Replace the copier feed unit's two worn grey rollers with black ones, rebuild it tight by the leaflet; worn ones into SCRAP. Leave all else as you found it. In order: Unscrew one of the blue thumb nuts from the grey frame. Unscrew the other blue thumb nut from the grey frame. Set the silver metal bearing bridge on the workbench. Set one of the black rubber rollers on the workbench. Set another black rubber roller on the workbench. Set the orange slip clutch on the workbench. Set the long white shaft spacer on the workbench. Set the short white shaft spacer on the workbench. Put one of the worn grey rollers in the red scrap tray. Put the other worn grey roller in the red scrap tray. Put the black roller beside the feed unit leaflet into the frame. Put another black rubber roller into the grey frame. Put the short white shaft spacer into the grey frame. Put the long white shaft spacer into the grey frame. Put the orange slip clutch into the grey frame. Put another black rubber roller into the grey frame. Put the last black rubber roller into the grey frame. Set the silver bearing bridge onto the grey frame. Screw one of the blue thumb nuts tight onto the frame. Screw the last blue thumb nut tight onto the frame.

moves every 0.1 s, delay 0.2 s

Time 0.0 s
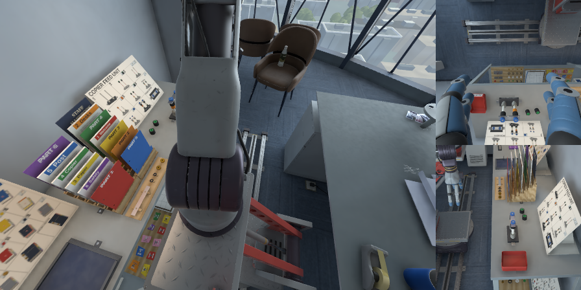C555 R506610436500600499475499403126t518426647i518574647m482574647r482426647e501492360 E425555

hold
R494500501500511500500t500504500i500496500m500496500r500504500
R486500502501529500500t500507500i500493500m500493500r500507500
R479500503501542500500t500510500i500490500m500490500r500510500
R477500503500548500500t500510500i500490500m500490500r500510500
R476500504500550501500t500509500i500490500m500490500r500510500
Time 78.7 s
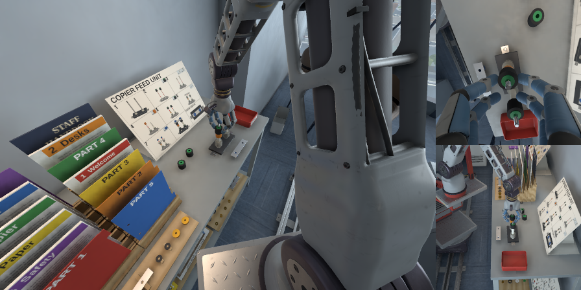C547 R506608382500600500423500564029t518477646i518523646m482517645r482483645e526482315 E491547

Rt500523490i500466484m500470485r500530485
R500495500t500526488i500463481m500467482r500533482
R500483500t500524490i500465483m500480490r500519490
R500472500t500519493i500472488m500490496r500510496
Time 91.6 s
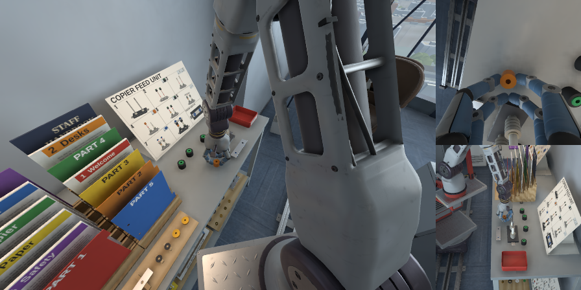C547 R501633355500600500401500513021t518482646i518519646m482508643r482492643e518485317 E491547

R500504500t500500499i500500499m500498499r500502499
hold
Rt500499499i500500499m500500499r500500499
Rt500499500i500501500m500501500r500499500
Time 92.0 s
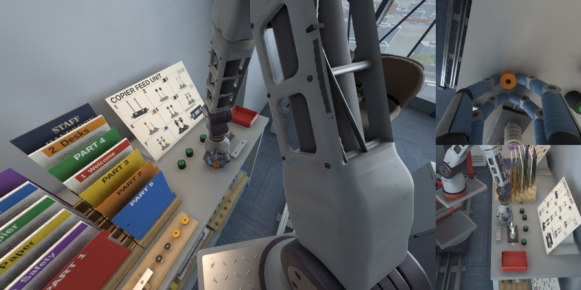C547 R501635355500600500401500513023t518481646i518520646m482508643r482492643e517487318 E491547

Rt500496500i500503500m500504500r500496500
Rt500493501i500508501m500512502r500488502
Rt500492501i500509501m500516503r500484503
Ri500506501m500515503r500485503
Ri500502500m500510502r500490502
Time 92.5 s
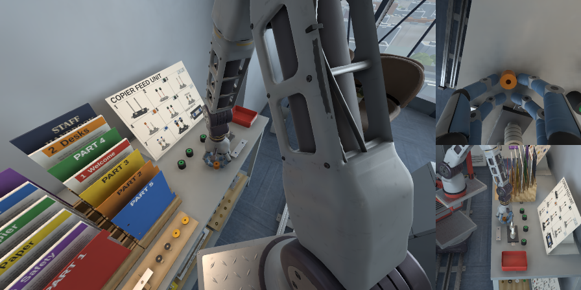C547 R501635355500600500401500513036t518474647i518526647m482517644r482483645e517487318 E491547

R500498500r500494501
R500489500m500503501
R500478500t500503500i500498500m500499500r500502500
R501465502t500505500i500495500m500496500r500504500
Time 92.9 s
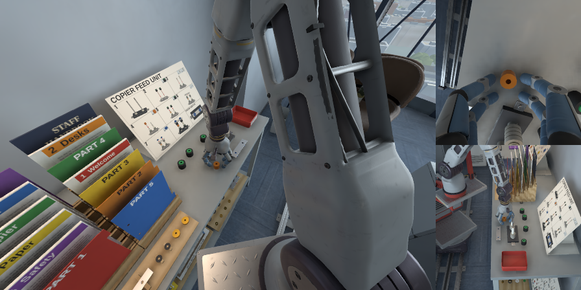C547 R501634355500600500401500513040t518472647i518528647m482527646r482473646e518485317 E491547

R501456504t500510497i500487496m500487496r500513496
R502451509t500501500i500499500m500499500r500501500
R503451515t500502500i500498500m500498500r500502500
R506453521t500498501i500503502m500504502r500496502
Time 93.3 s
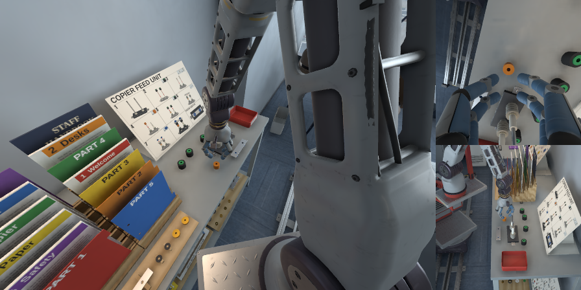C547 R501616357500600500401500513025t518479645i518520645m482519645r482481645e524477305 E491547

R508457528
R510464536
R511472542
R512485547
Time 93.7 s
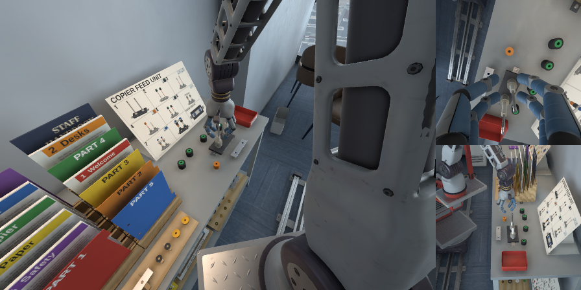C547 R505596371500600500401500513030t518477646i518523647m482523647r482478646e529473301 E491547

R513497549
R512512548
R511524542
R508536530
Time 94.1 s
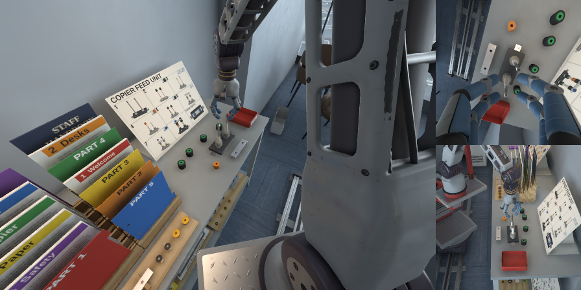C547 R510595389500600499401500513030t518477646i518523647m482523647r482477646e530480313 E491547

R505541518
R502537509
R501529503t500501500i500498500m500498500r500501500
R500519500t500505500i500495500m500495500r500505500
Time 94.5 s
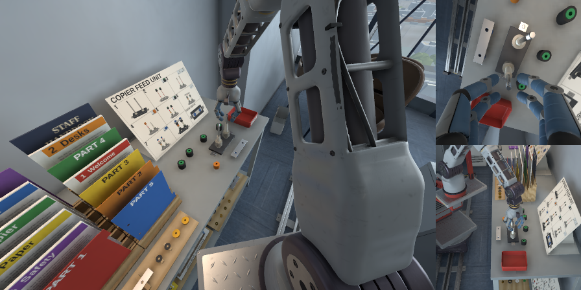C547 R512611398500600499401500513030t518477646i518523647m482523647r482477646e529490326 E491547

R500513499t500508500i500495500r500508500
R500506499t500504500i500495500m500495500r500505500
R500503500t500505500i500495500m500495500r500505500
Rt500504500i500495500m500495500r500504500
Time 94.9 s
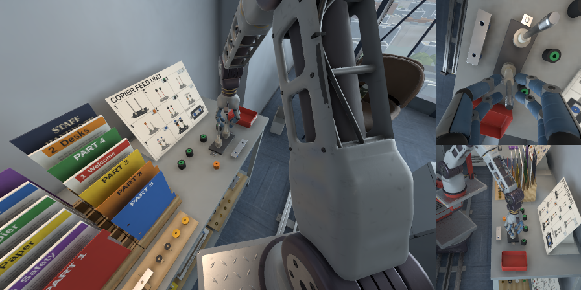C547 R513617398500600500401500513019t518484646i518518647m482518647r482483647e528492328 E491547

Rt500504499i500494498m500495498r500506498
Rt500513494i500481491m500481491r500519491
Rt500517492i500475487m500476488r500524488
R500498499t500515493i500477489m500481491r500519491
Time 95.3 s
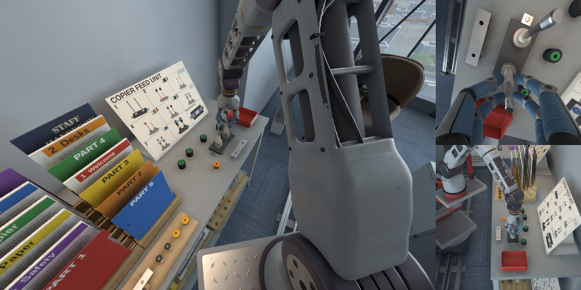C547 R513617398500600500401500513010t518488646i518514646m482507643r482494643e528492328 E491547

R500488499t500515492i500476488m500484492
R500476500t500515493i500477489m500485493
R500470500t500514494m500486493r500514493
R500469500i500478490
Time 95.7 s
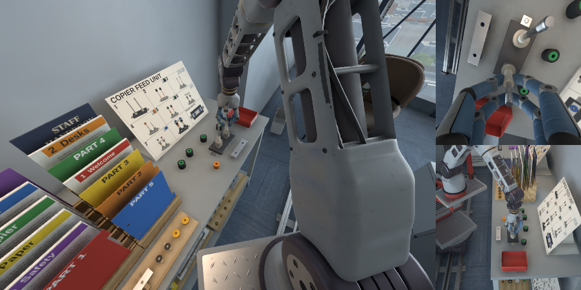C547 R512612398500600500401500513009t518488645i518513645m482506643r482495643e529490326 E491547

R500468500
R500467500t500513494i500480491m500488494r500512494
R500468500t500512495i500481492m500489495r500511495
R501470500i500482492m500490495r500510495
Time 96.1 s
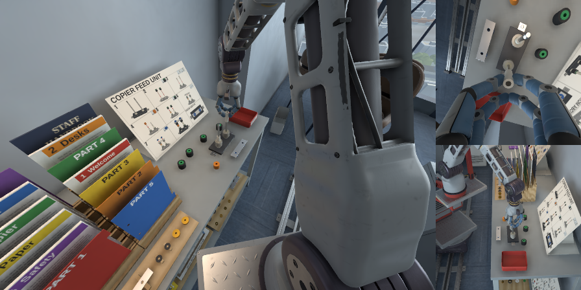C547 R512599398500600500401500513009t518488646i518513645m482506643r482495643e530485320 E491547

R504474501500503500500t500511495i500483493
R508483502500506500500i500484493m500491496r500509496
R514501504500509500500t500510495m500492496r500508496
R519520505500511500500i500485494
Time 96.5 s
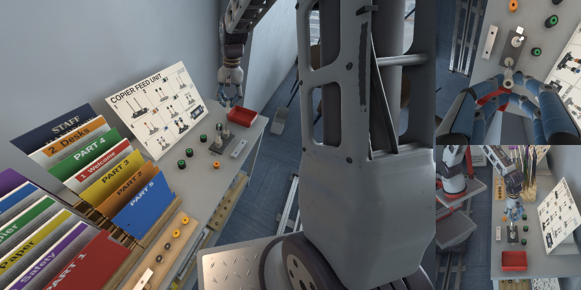C547 R514588398500600500402500518010t518488646i518513646m482506643r482495643e532481316 E491547

R522535506500512500500t500510496
R521541506500513500500
R520544505500514500500t500511495i500483493m500490495r500510495
R518544504500515500500t500513495i500482493m500489495r500511495
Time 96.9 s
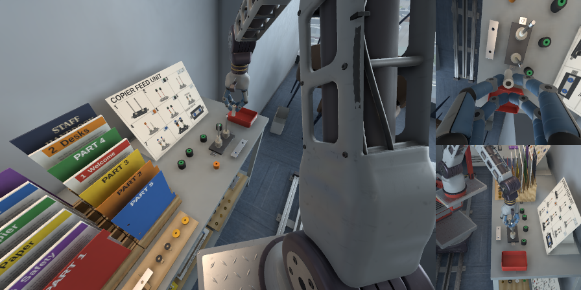C547 R524603401500600500407500537010t518488646i518513646m482506643r482495643e535486322 E491547

R517545503500515500500
R515544503500514500500t500512495i500483493m500490496r500510496
R511538502500512500500t500511495i500484493m500491496r500508496
R507530501501509500500t500509496i500486494m500493497r500506497
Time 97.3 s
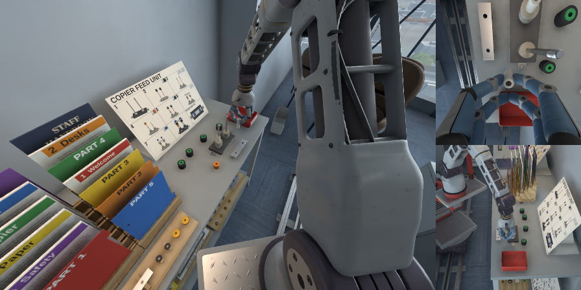C547 R530619402500600499416500554010t518488646i518514646m482506643r482495643e537494332 E491547

R503520500501505500500t500508497i500488496m500495498r500505498
R501513500t500505498i500491497m500497499r500503499
R500507500t500502499i500497499m500499499r500501499
R500504500t500500499i500500499m500500499r500501500
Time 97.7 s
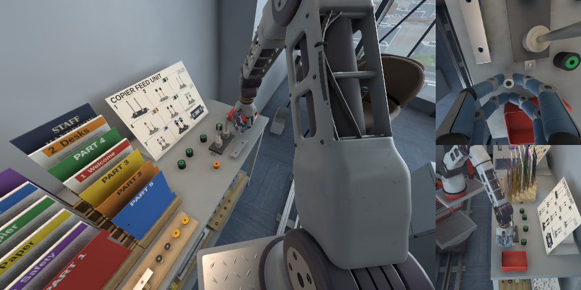C547 R532630402500600500421500561011t518488646i518514646m482507644r482494644e538499336 E491547

Rt500500499i500501500m500501500r500500499
Rt500499500r500499500
Ri500501500m500501500
Rt500497500i500503500m500503500r500497500
Rt500492500i500507500m500508501r500491501
Rt500492500i500508500m500512502r500487502
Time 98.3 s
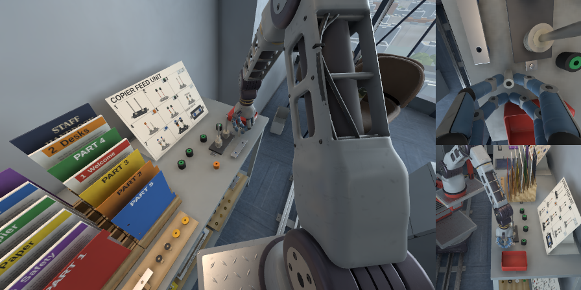C547 R532630402500600500421500561014t518486646i518516646m482508644r482493644e538499336 E491547

Ri500505500m500511502r500488502
Rm500508502r500492502
Rr500495501
hold
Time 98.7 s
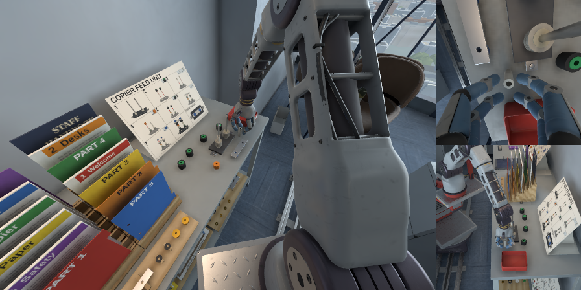C547 R532630402500600500421500561029t518478646i518523646m482519646r482481645e538499336 E491547

hold
Rm500501500
R500499500
R500488500
R500474500
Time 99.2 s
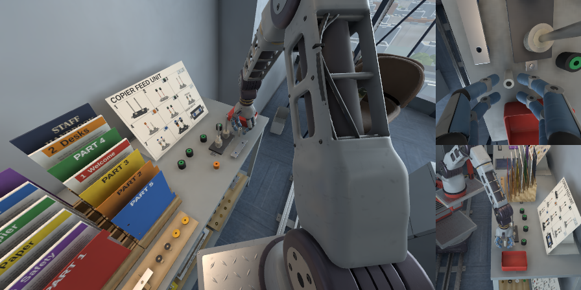C547 R532630402500600500421500561030t518478646i518523646m482523647r482477646e538499336 E491547

R497462498500501500500
R493455494500502500500
R488451490500503500500
R485451487500504500500
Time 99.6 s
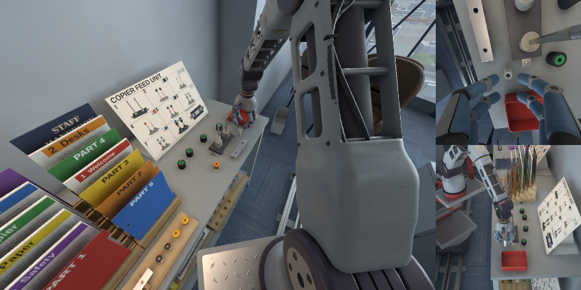C547 R531615401500600500422500562030t518478646i518523646m482523647r482477646e538491329 E491547

R480453484499504500500
R476455481499503500500
R472462477499503500500
R469470474500503500500
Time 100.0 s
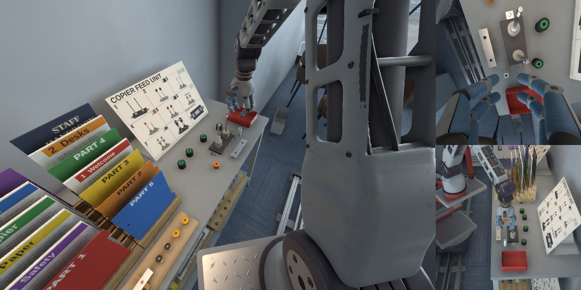C547 R521593394500600500426500567030t518478646i518523646m482523647r482477646e535481316 E491547

R469492475500503500500
R472515478499504500500
R480537484499504501500
R488547489500503501500
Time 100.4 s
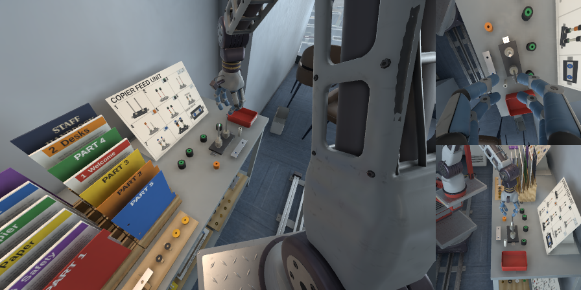C547 R510591384501600500429500570030t518478646i518523646m482523647r482477646e531476307 E491547

R494552494500503500500
R497550497500503500500
R499539499
R500526500i500499500m500499500
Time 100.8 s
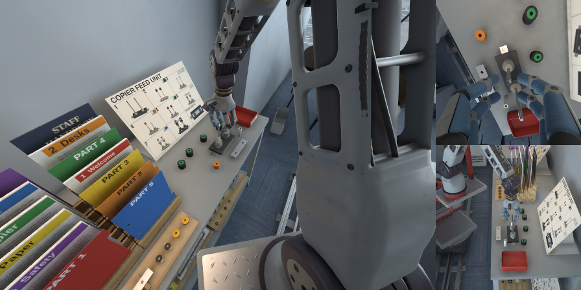C547 R506612381500600500432500573030t518478646i518523646m482523647r482477646e526483316 E491547

R500515500t500503500i500496500m500495500r500504500
R500511500500501500500t500507500i500492500m500492500r500507500
R500506500t500509500i500495500m500495500r500510500
Rt500504500i500495500m500495500r500504500
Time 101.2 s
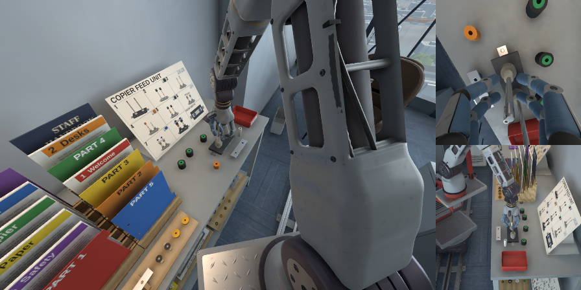C547 R506620381500600500433500574024t518480646i518520647m482519647r482480646e525487321 E491547

Rt500504500i500495500m500495500r500504500
Rt500505498i500491497m500490497r500508497
Rt500515494i500478490m500478490r500522490
Rt500523488i500467481m500469481r500531482
